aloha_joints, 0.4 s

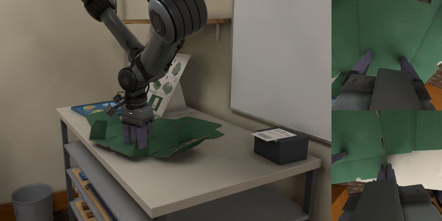R joints 14 40 -77 104 -35 -60 102, 208 -144 51, 9 1 -100, 16 -99 0, 7. L joints 50 2 -118 69 -49 -27 75, 292 1 15, 0 1 -100, -99 -15 0, 84. Torso joints 707. Base. Camera -341 -995 422, 59 77 -25, 79 -61 -1
[0.881, 0.040, -2.052, 1.204, -0.863, -0.478, 1.312, 0.89, 0.239, 0.707, -1.342, 1.806, -0.610, -1.042, 1.779, 0.07, 0.707, 0.000, 0.000, 0.000]

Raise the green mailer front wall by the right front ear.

[0.862, 0.028, -2.066, 1.167, -0.838, -0.470, 1.292, 0.89, 0.259, 0.577, -1.123, 1.652, -0.984, -0.988, 1.903, 0.06, 0.705, 0.000, 0.000, 0.000]
